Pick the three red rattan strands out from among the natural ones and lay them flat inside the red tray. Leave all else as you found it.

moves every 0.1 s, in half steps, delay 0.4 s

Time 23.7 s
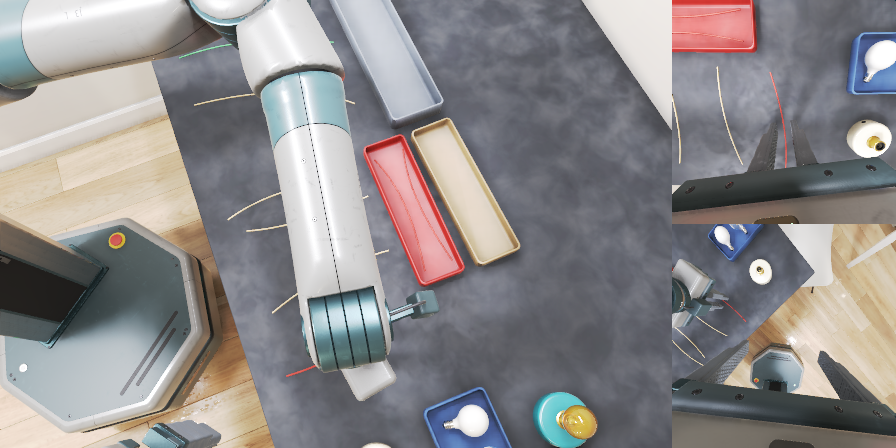C572 R455629221500600500450500413128e386577173 L497681261500600500549500413024e472597341

R494496499
L496498500
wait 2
L498498500
hold
L498504500
L496512501
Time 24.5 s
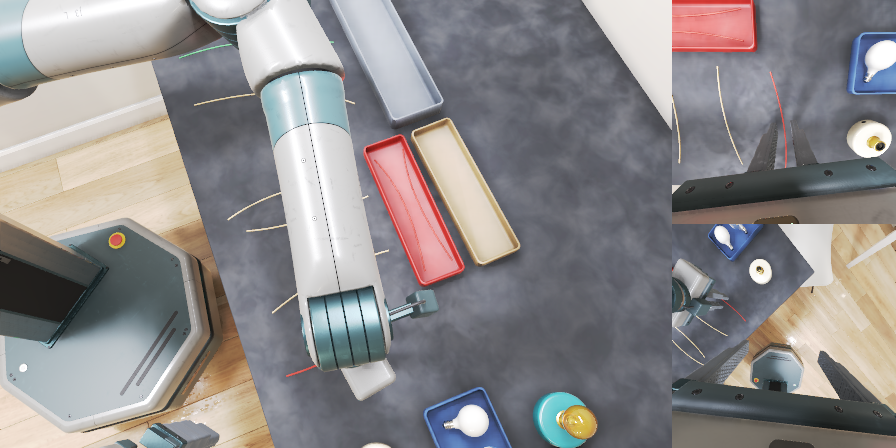C572 R454629221500600500450500413128e386577173 L497681261500600500549500413024e472597341

L496518501
L498516502
L498510500
hold
hold
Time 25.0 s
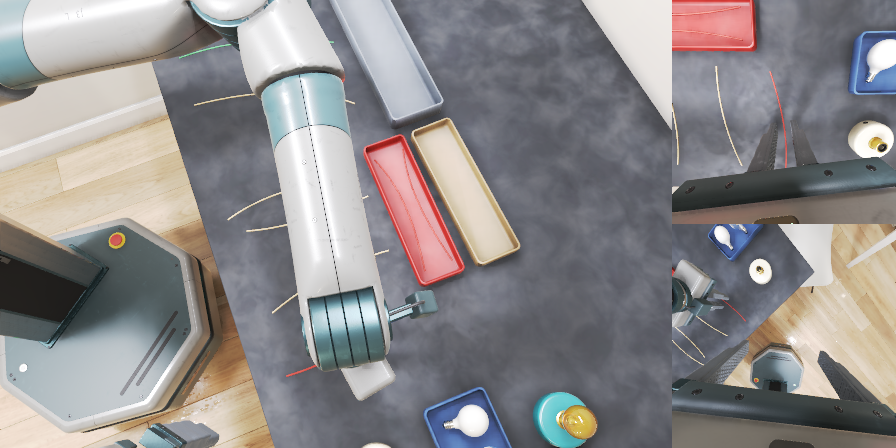C572 R454629221500600500450500413128e386577173 L497683261500600501549500413024e472598341

hold
L498498500500498500476
hold
hold
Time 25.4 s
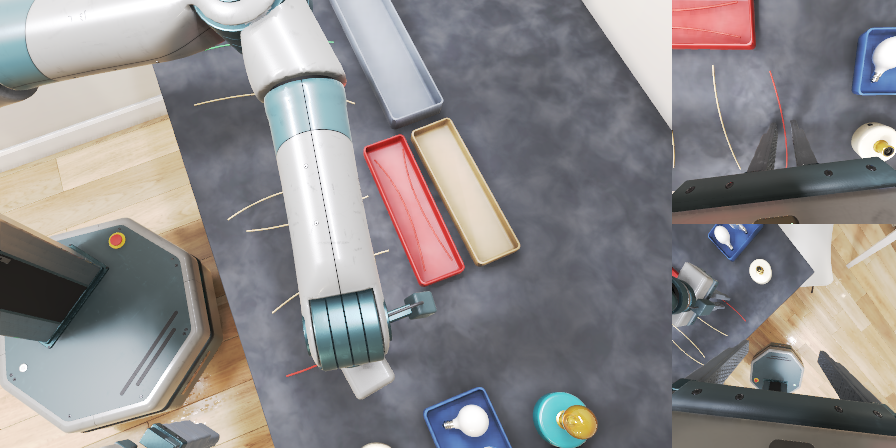C572 R454629221500600500450500413128e386577173 L497685261500600500549500413024e473599341

hold
L498494500
L498468502
L501440508500494500500
L511422528498478500500
R496498500 L520426551500458500500e487464539
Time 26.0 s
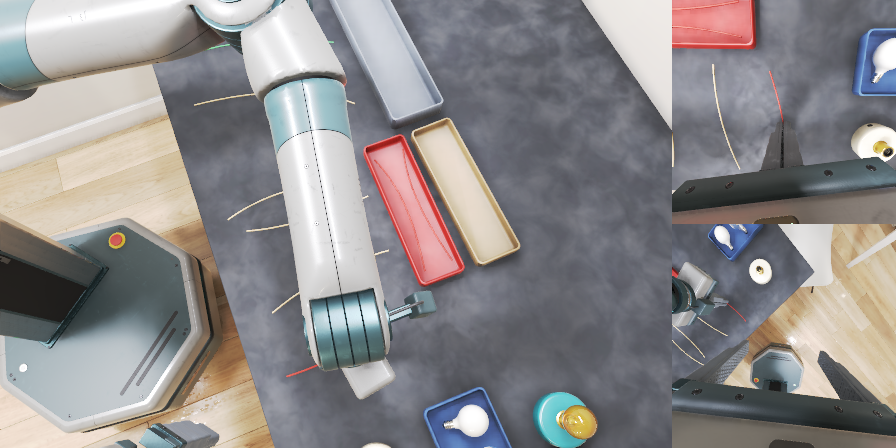C572 R454629221500600500450500413128e386577173 L497685261500600500550500413001e473599341

L529450572500444500500e488474551
L534474583500436500500e489486555
L538492587500432500500
L538496587500430500500
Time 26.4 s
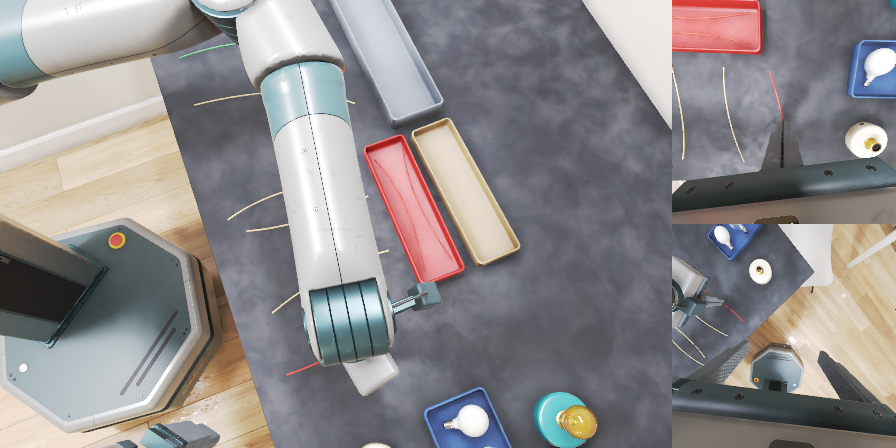C572 R454629221500600500450500413128e386577173 L498676264500600500556500417001e471594345

L538498587502430500500
L538498587502430498500
L538498587502430498500e488502549
L538496587500430498500e486500549
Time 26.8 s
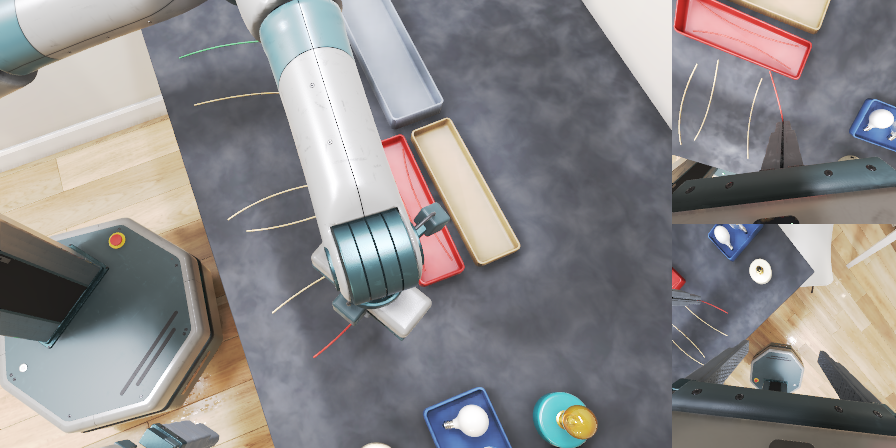C572 R455629221500600500450500413128e386578173 L505671278500600500583500444001e469592356

L538496587500430500500
L538498587500432500500
L534504581500438500500
L531512572502446498500
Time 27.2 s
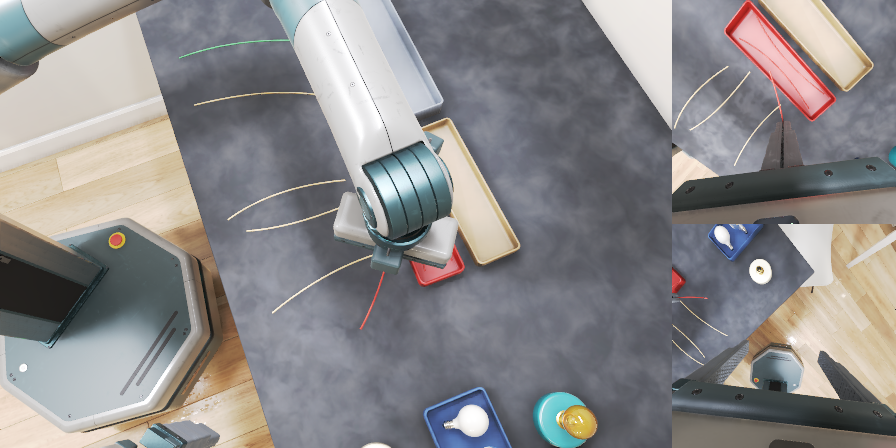C572 R455629221500600500450500413128e386577173 L512672293500600500599500483001e467593366

L521522555502462498500
L514526536502476500500
L506520519500490500500
hold
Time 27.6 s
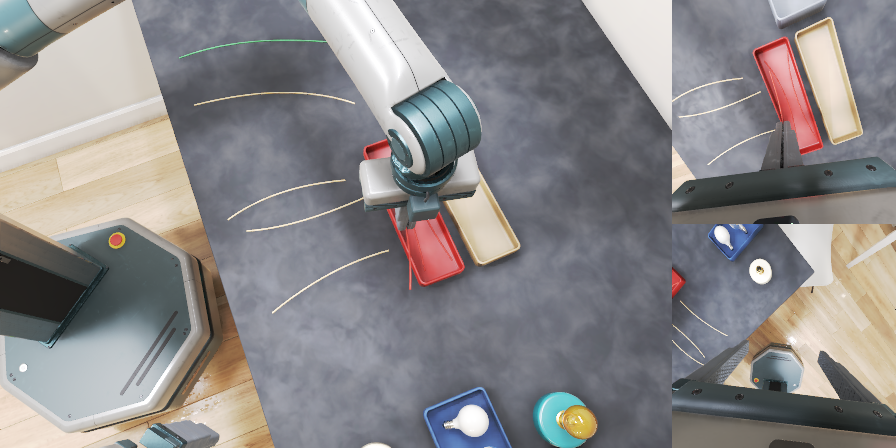C572 R455629221500600500450500413128e386578173 L518672308500600499597500523001e464595374

L498502500500500498500
hold
hold
L496506500
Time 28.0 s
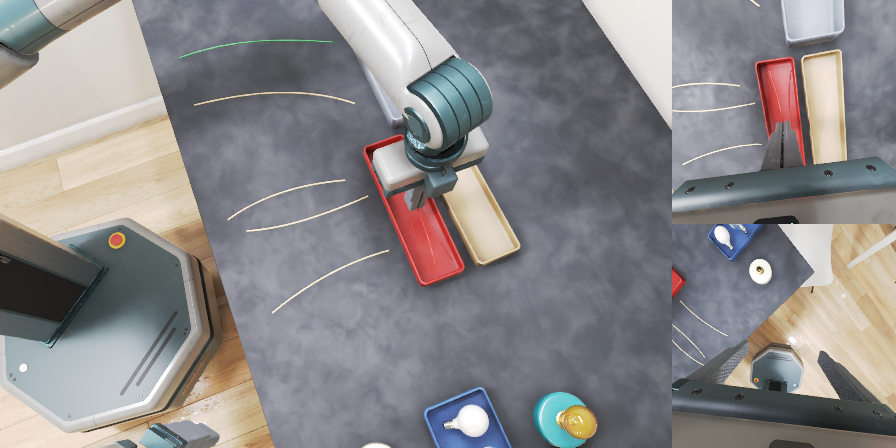C572 R455629221500600500450500413128e386578173 L521676314500600500593500537001e464597377

L494516499e505504493
L494526499e505506493
L496528500
L496524498
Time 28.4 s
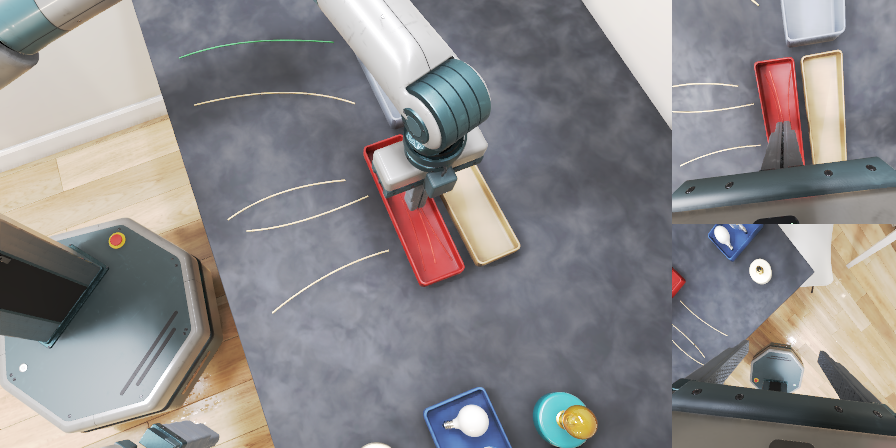C572 R454629221500600500450500413128e386577173 L521677314500600500593500537001e464597377

L498518500
hold
L498502500
hold
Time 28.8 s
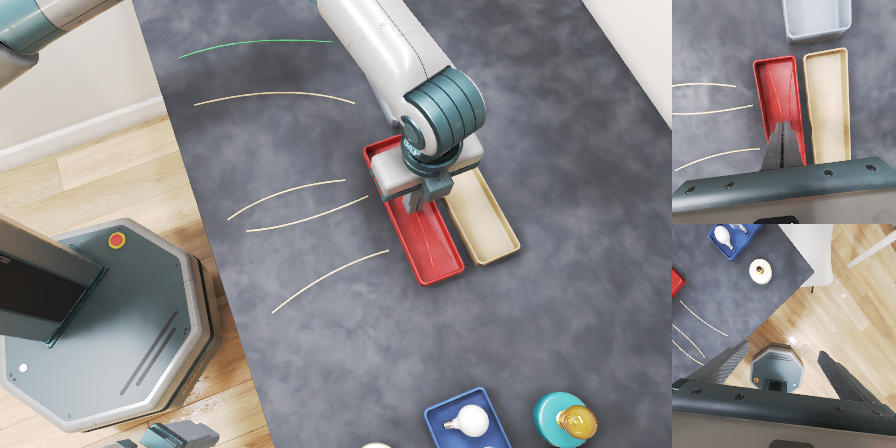C572 R454629221500600500450500413128e386577173 L521681314500600500593500537001e465598376

hold
L496496500500500500515
hold
hold
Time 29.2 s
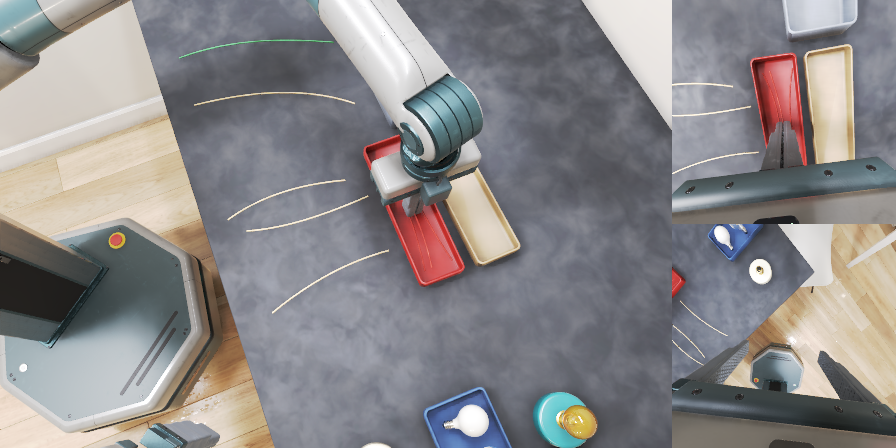C572 R454629221500600500450500413128e386577173 L521683314500600500593500537001e465599376

hold
L498492500
L498480500
L498466498
L496452498
L496456500
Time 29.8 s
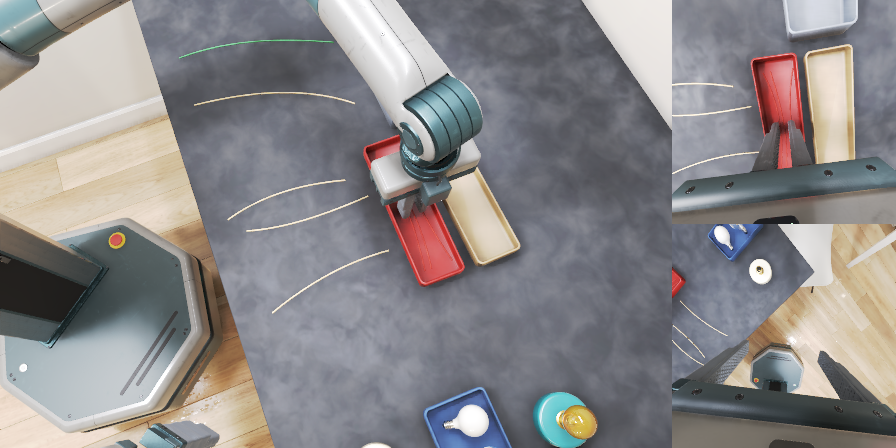C572 R454629221500600500450500413128e386577173 L521683314500600500593500537016e465599376

L496470500
hold
hold
hold
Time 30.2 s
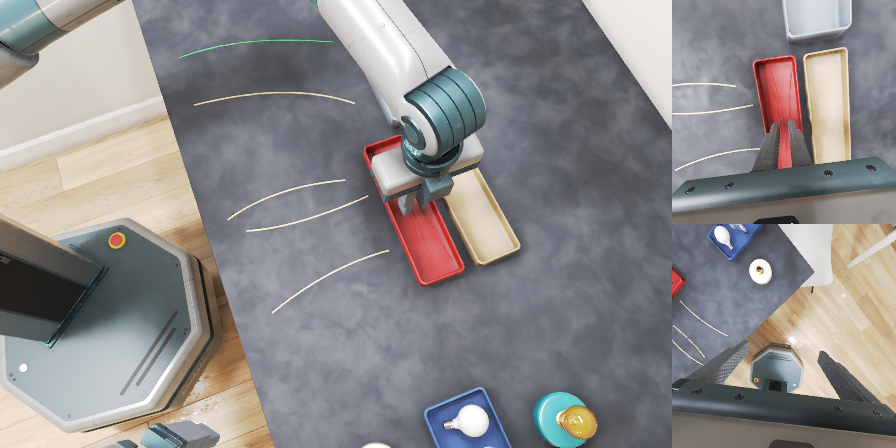C572 R455629221500600500450500413128e386577173 L521678314500600500593500537016e464596377

hold
L483480508500508500540
L466460516500516500540
L448438528500526500540e472480545
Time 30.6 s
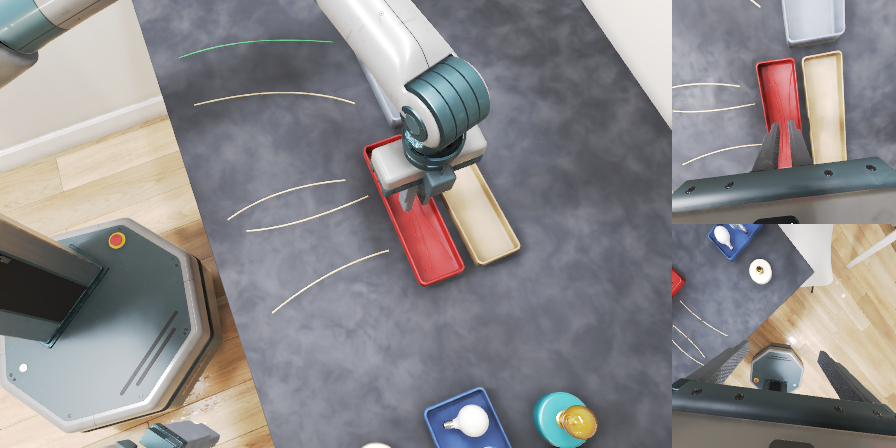C572 R455629221500600500450500413128e386577173 L521675314500600500593500537016e464596377

L433426536500532500540e465476554
L427418539500536500540
L425416539500538502532
L429418538502536502500
L435424536502534502500
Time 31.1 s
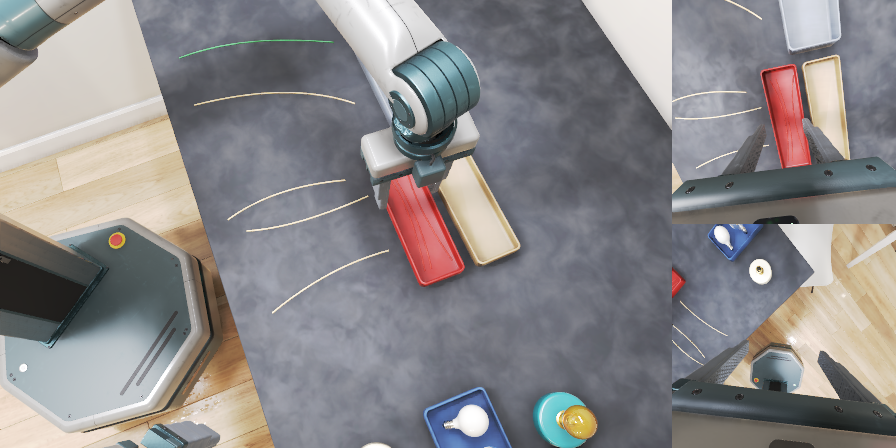C572 R455629221500600500450500413128e386577173 L515669317500600500596500527083e459593384

L446438528502526502500
L459454521500520502500
L474472511
L487486504
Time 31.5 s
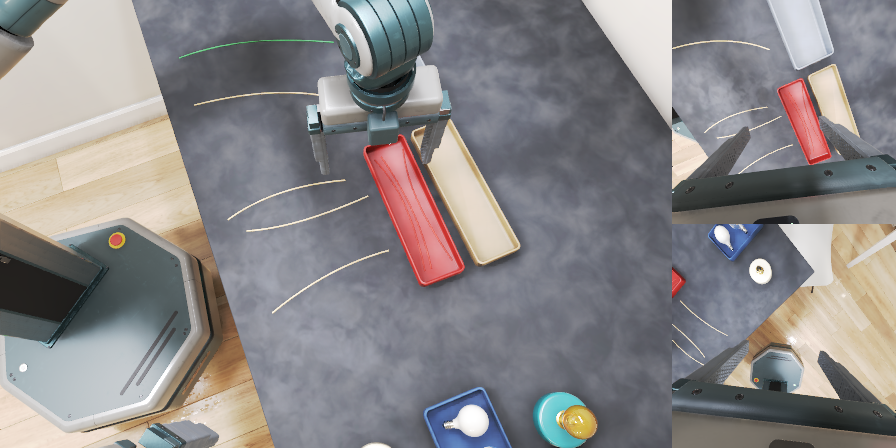C572 R454629221500600500450500413128e386578173 L503655324501600500600499505128e453591394

hold
L496498500502500500500
hold
hold
